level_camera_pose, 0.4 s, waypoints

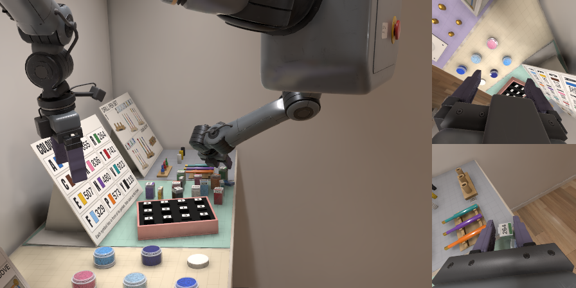R 19 469 1612, 33 62 71, 91 0 -41, 39. L -300 268 921, 4 98 19, -55 -14 82, 94. Base. Camera 533, 0 24 97, 100 1 0
R505617653533562571591500459039 L425567480504598519445486582094 B500500500

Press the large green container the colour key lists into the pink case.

R505619653533561572591500459024
